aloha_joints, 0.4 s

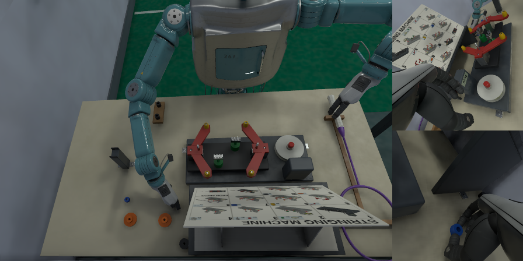R joints 65 35 -58 54 75 -47 -24, 660 -294 -5, -1 0 -100, 87 50 -1, 7, tips 18 31 106, 18 63 107, 6 44 67. L joints 109 85 -83 125 101 -65 -3, 427 300 264, 0 0 -100, -73 69 0, 40, tips 15 -19 124, 24 -74 125, 6 -74 125. Torso joints 247. Base. Camera 868 -117 972, -47 -8 -88, 0 100 -9
[1.896, 1.486, -1.449, 2.180, 1.764, -1.133, -0.047, 0.42, 0.015, -0.019, 0.124, 0.024, -0.074, 0.125, 0.006, -0.074, 0.125, 1.135, 0.611, -1.004, 0.935, 1.315, -0.816, -0.415, 0.08, 0.018, 0.031, 0.106, 0.018, 0.063, 0.107, 0.006, 0.044, 0.067, 0.247, 0.000, 0.000, 0.000]

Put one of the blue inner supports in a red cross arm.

[1.896, 1.487, -1.449, 2.180, 1.764, -1.133, -0.047, 0.42, 0.015, -0.019, 0.124, 0.024, -0.074, 0.125, 0.006, -0.074, 0.126, 1.171, 0.662, -0.999, 1.042, 1.289, -0.885, -0.331, 0.00, 0.018, 0.036, 0.104, 0.018, 0.058, 0.105, 0.006, 0.044, 0.064, 0.247, 0.000, 0.000, 0.000]
